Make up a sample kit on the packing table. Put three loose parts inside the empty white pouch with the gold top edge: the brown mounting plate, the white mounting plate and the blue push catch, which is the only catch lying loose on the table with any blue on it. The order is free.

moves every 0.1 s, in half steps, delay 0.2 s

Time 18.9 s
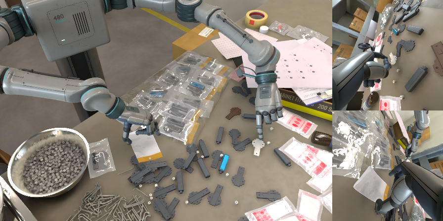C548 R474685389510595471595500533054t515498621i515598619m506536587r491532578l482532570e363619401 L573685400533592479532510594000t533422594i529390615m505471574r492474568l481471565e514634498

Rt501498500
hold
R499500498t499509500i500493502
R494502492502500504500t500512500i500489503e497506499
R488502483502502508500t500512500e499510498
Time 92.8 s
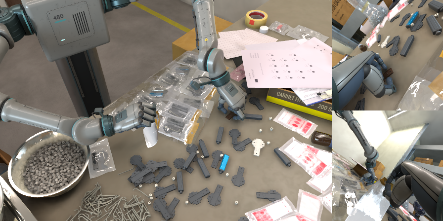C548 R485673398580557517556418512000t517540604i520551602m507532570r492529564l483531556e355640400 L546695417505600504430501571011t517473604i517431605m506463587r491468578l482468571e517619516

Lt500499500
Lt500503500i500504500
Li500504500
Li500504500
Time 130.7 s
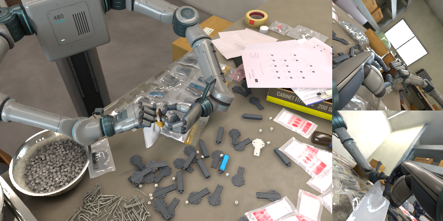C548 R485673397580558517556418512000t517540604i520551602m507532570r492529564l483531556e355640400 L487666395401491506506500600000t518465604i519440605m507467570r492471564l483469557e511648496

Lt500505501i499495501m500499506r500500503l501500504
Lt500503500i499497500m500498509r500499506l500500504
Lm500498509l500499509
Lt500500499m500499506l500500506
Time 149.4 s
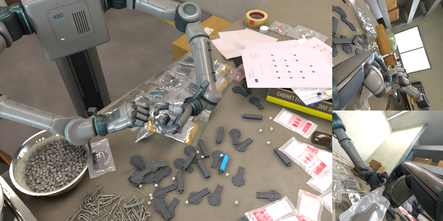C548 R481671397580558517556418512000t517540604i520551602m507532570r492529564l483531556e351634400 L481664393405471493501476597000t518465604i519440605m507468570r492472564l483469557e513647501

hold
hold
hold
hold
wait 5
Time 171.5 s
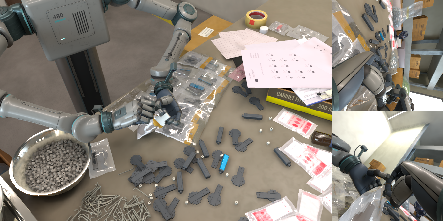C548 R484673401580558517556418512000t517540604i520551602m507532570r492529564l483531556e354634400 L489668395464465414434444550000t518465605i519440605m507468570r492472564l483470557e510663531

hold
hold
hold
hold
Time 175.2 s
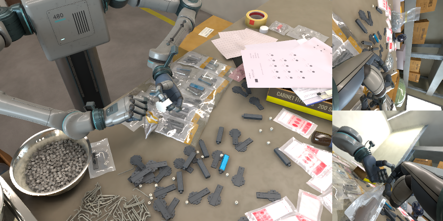C548 R479668400580558517556418512000t517540604i520551602m507532570r492529564l483531556e349631400 L491652395470467411436437545000t518465605i519440605m507468570r492472564l483470557e515653530

R492492497
hold
hold
hold
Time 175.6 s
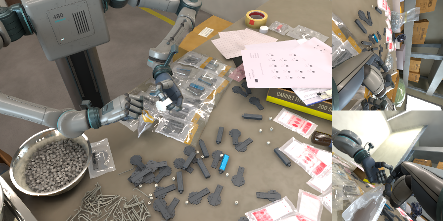C548 R476666400580558517556418512000t517540604i520551602m507532570r492529564l483531556e346629400 L491652395470467411436437545000t518465605i519440605m507468570r492472564l483470557e515652530

hold
hold
hold
hold
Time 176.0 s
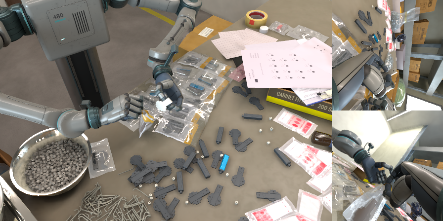C548 R476666400580558517556418512000t517540604i520551602m507532570r492529564l483531556e346629400 L491652395470467411436437545000t518465605i519440605m507468570r492472564l483470557e515652530

hold
hold
R498500501
hold
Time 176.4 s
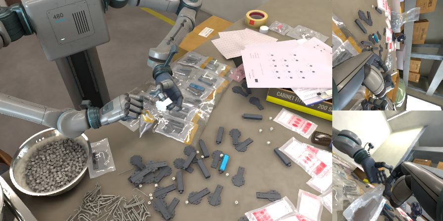C548 R476666400580558517556418512000t517540604i520551602m507532570r492529564l483531556e346629400 L491652395470466411436437545000t518465605i519440605m507468570r492472564l483470557e515652530

R500500500
hold
L497500499501502502500
L492500497504504505500
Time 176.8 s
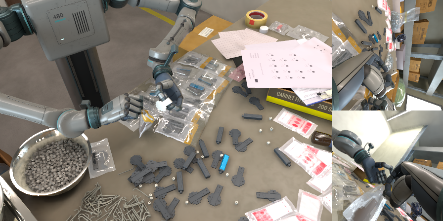C548 R476666400580558517556418512000t517540604i520551602m507532570r492529564l483531556e346629400 L491652395470466411436437545000t518465605i519440605m507468570r492472564l483470557e515652530

L487500495505508506500
L480502494507512506500
L477500493508514507500
L477502493509514509500
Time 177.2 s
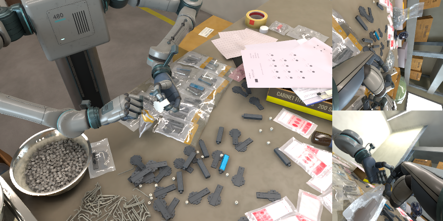C548 R476666400580558517556418512000t517540604i520551602m507532570r492529564l483531556e346629400 L489652395467468411441434546000t518465605i519440605m507468570r492472564l483470557e515651530

L477506493508512507500
L480514494
L485518496501504502500
L490518498
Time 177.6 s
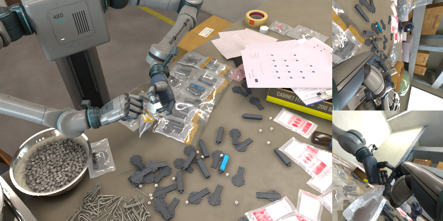C548 R476666400580558517556418512000t517540604i520551602m507532570r492529564l483531556e346629400 L483653393460471413449428547000t518465605i519440605m507468570r492472564l483470557e516649528

L496510500
L498504501
hold
hold
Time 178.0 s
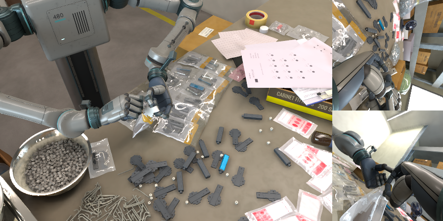C548 R476666400580558517556418512000t517540604i520551602m507532570r492529564l483531556e346629400 L482656393459471413450428548000t518465605i519440605m507468570r492472564l483470557e515651527

hold
hold
hold
hold
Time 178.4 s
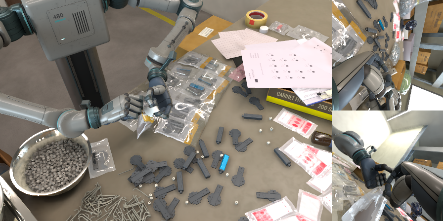C548 R476666400580558517556418512000t517540604i520551602m507532570r492529564l483531556e346629400 L482656393459471413450428548000t518465605i519440605m507468570r492472564l483470557e515651527

hold
hold
hold
L499504498500498500500
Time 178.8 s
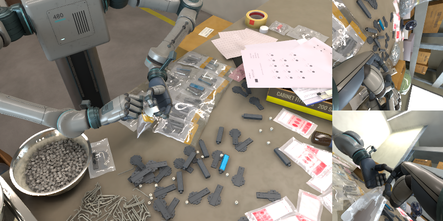C548 R476666400580558517556418512000t517540604i520551602m507532570r492529564l483531556e346629400 L482656393459471413450428548000t518465605i519440605m507468570r492472564l483470557e515651527

L497506497
L497510497500498500500
L499512498
L497514499496500495500
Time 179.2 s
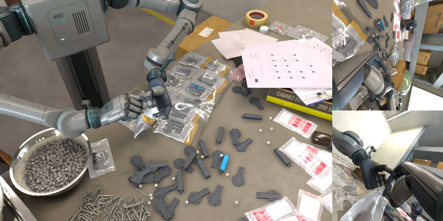C548 R476666400580558517556418512000t517540604i520551602m507532570r492529564l483531556e346629400 L481657392460471413449428548000t518465605i519440605m507468570r492472564l483470556e515651526

L496514500492500493500
L498508501
hold
L500500500499500498500
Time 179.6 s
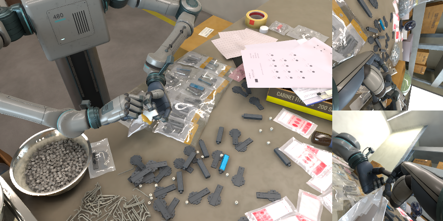C548 R476666400580558517556418512000t517540604i520551602m507532570r492529564l483531556e346629400 L481660392460469414447431549000t518465605i519440605m507468570r492472564l483470556e514655526

hold
hold
hold
L499506503496502495500
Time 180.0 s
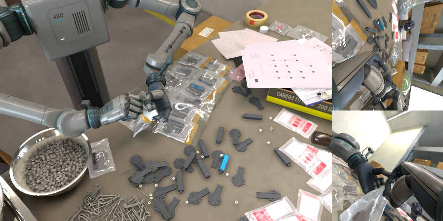C548 R476666400580558517556418512000t517540604i520551602m507532570r492529564l483531556e346629400 L481660392459469414446432550000t518465605i519440605m507468570r492472564l483470556e514655526

L497510503493506490500
L497512503492510486500e490522511
Rt502511493i502491493 L497512503489510485500e488526512
Rt502509495i502493495 L499508503492506488500
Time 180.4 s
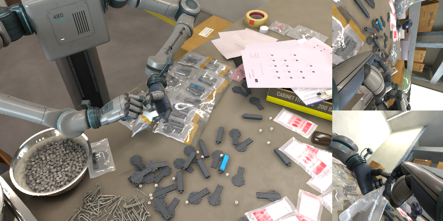C548 R476666400580558517556418512000t517540604i520551602m507532570r492529564l483531556e346629400 L480661393454468417444438555000t518465605i519440605m507468570r492472564l483470556e513658528

Rt502510494
Ri502492494
hold
L498500501497502499500
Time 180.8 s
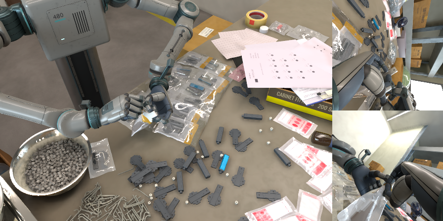C548 R476666400580558517556418512000t517540604i520551602m507532570r492529564l483531556e346629400 L480662393450468420442443559000t518465605i519440605m507468570r492472564l483470556e512659529

Rt502511493i502491494 L497500503491508491500
L496502506485512481500
L499506507484516474500
Ri502491493 L498508505487516475500
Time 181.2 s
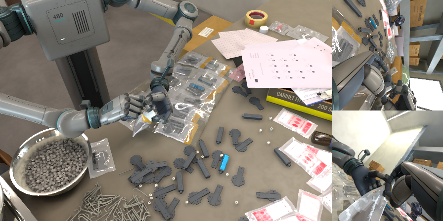C548 R476666400580558517556418512000t517540604i520551602m507532570r492529564l483531556e346629400 L479662394445467423442449563000t518465605i519440605m507468570r492472564l483470556e511661529

Rt502512493 L499506503492510486500
Rt502512492i502490493
hold
Rt502513492i502490492 L500500500500500500500
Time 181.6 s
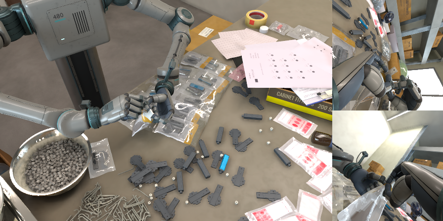C548 R476666400580558517556418512000t517540604i520551602m507532570r492529564l483531556e346629400 L479664395434469431442462572000t518465605i519440605m507468570r492472564l483470556e507669531

hold
Rt502513491 L500500500500502500500
Ri502489492 L499500498500512496500
L500502496501522493500
